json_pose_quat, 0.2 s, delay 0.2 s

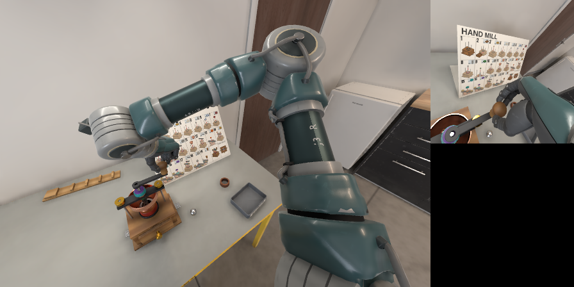R 481 -88 260, 9 6 -99, 63 -77 1, 25, tips 16 27 124, 24 66 125, 6 67 125, -10 43 56, -22 42 51. Base. Camera 125 -51 587, 66 -44 -61, -56 -83 0
{"arm": {"position": [0.481, -0.088, 0.260], "rotation": [0.014, -0.940, -0.336, -0.051], "gripper": 0.025, "thumb": [0.016, 0.027, 0.124], "index": [0.024, 0.066, 0.125], "middle": [0.006, 0.067, 0.125], "ring": [-0.010, 0.043, 0.056], "little": [-0.022, 0.042, 0.051]}, "base": [0.000, 0.000, 0.000]}

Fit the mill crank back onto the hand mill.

{"arm": {"position": [0.480, -0.088, 0.257], "rotation": [0.014, -0.941, -0.335, -0.052], "gripper": 0.010, "thumb": [0.015, 0.037, 0.122], "index": [0.023, 0.063, 0.124], "middle": [0.006, 0.062, 0.124], "little": [-0.021, 0.042, 0.051]}}
